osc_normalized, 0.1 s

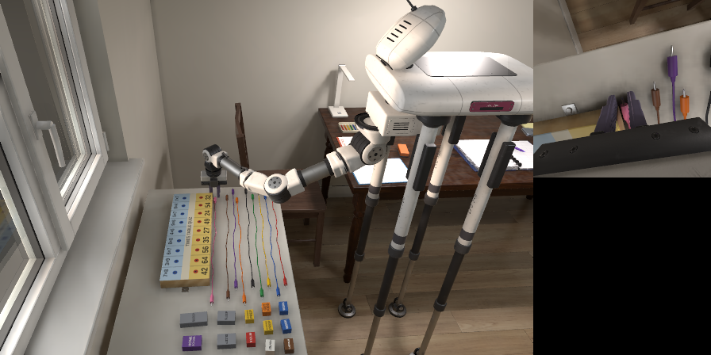R 815 -244 779, 0 -6 -100, -100 0 0, 19. Base. Camera 735 1275 1907, -8 -82 -56, -100 8 2

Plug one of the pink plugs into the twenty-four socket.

[-0.001, -0.001, -0.002, 0.000, 0.000, 0.000, 1.00, 0.000, 0.000, 0.000]
